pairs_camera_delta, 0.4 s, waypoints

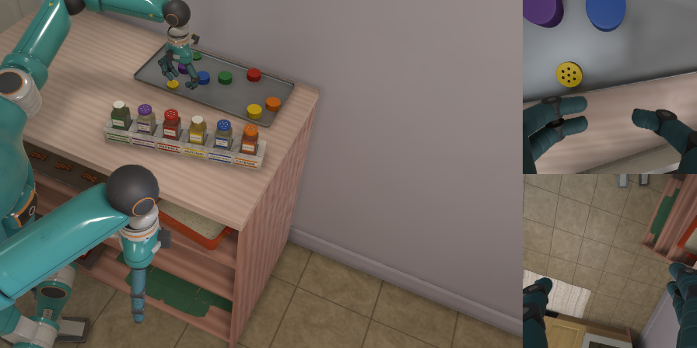R -197 174 882, -8 65 76, 5 -76 65, 126, tips 0 -75 146, 12 74 147, -12 74 147. L -242 -275 1529, -8 65 76, 79 50 -35, 44, tips 0 31 129, 12 -30 131, -12 -30 131. Base. Camera 1947, 8 -65 -76

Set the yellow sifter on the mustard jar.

R: position x=+0 y=+0 z=+0 | L: position x=-36 y=-28 z=+50 rotation rx=+0.3 ry=-3.0 rz=-3.4 grip=-1 thumb thumb_x=+0 thumb_y=+0 thumb_z=+0 index index_x=+0 index_y=-1 index_z=+0 middle middle_x=+0 middle_y=+0 middle_z=+0 | base forward=+0 left=+0 turn_left=+0.0
